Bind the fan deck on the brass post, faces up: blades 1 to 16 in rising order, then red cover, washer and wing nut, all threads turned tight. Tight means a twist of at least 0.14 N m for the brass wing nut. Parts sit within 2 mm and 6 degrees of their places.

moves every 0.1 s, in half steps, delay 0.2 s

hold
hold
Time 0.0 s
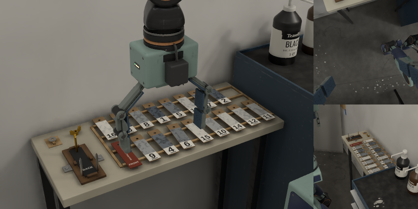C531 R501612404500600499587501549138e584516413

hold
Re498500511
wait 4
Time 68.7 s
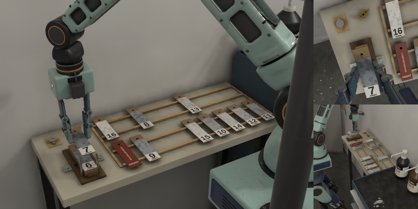C531 R446660478500600500588500548035e511539449

R502512501
R502512501
R500512500
R500510500
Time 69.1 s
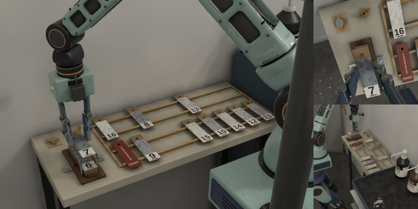C531 R446663478500600500587500548035e510540449

R500510500
R500508500
hold
hold
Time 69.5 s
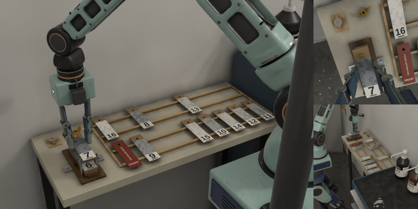C531 R446665478500600500588500548035e510541450

hold
R500514500
R500528500
R500536500
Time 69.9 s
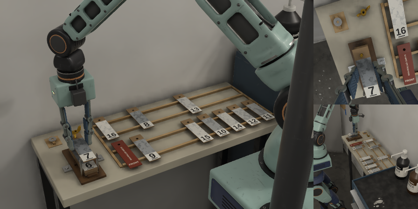C531 R446666478500600500588500548035e509541450

R500530500
R500518500
hold
hold
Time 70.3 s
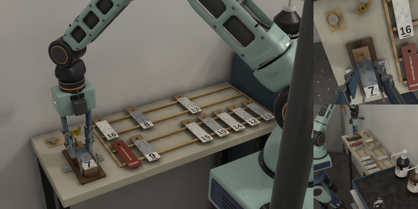C531 R446672478500600500588500548035e507544451

R500500500
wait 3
R500500500500500500510
R500500500500500500509
hold
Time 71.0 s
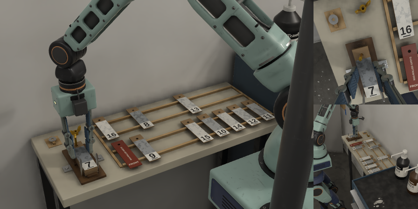C531 R446672478500600500588500548036e507544451

hold
R500492500
R499474502
R505452504
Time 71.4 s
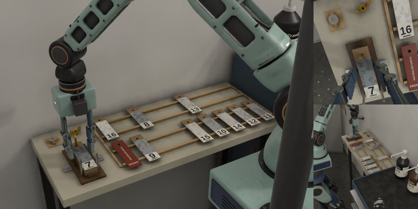C531 R446671478500600500588500548044e507544451

R521432510
R539434526
R559464551
R568496575500500497500
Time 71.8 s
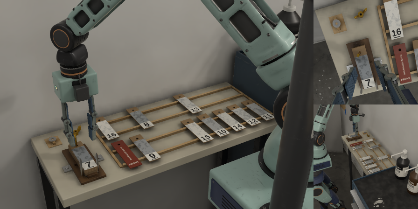C531 R450659480499600500588501548044e514537449

R565512590
R555514592
R552512596
R552512598
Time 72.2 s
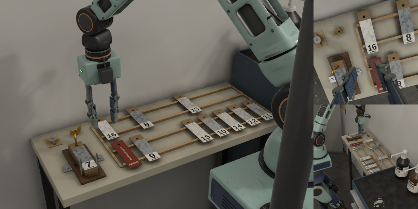C531 R464660498500600500588500548044e520536457

R551516597
R549522593
R547534586
R539542571
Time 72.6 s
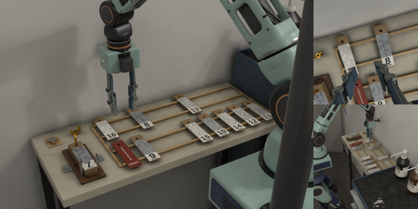C531 R475663519500600500587500548044e524541469

R528540548
R516528527
R506512511
hold
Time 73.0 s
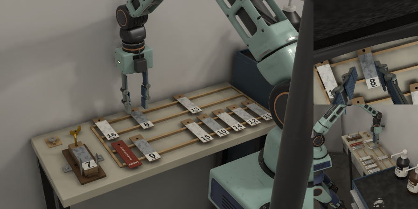C531 R481671531500600500587500548044e525547477

R500500500
hold
R500506500
R498516499
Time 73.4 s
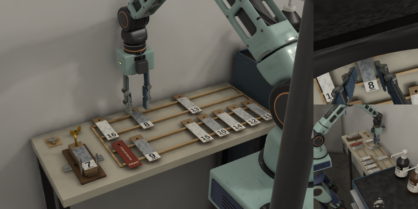C531 R481671531500600500588500548044e524547477

R500524497
R500524500
R502518501
hold
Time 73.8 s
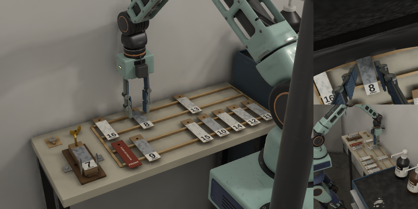C531 R481676531500600500588499548044e523549478

R500502500
hold
hold
R500500500500500500482
hold
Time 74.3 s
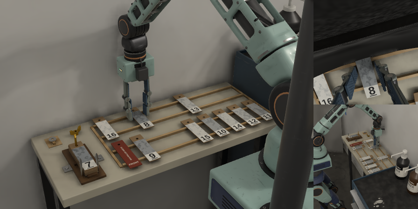C531 R481677531500600500588500548044e523550478

hold
hold
hold
hold
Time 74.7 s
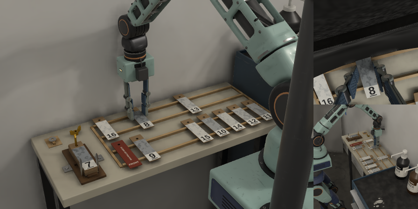C531 R481677531500600500588500548035e523550478

R498494499
R498476496
R495456488
R485442468
R472442447
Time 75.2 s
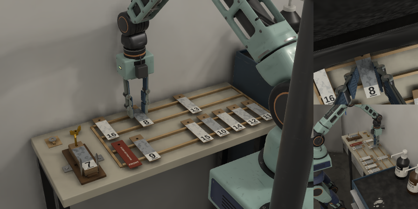C531 R481672530500600501588500548035e524547476

R460458423
R455476411
R454484410
R452484408
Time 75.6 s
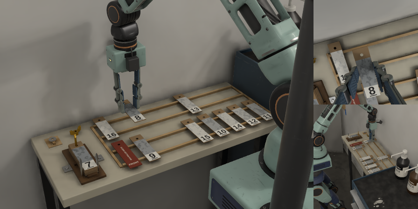C531 R473663515500600501588499548035e523539466

R453484411
R448486410
R444490415
R439494421
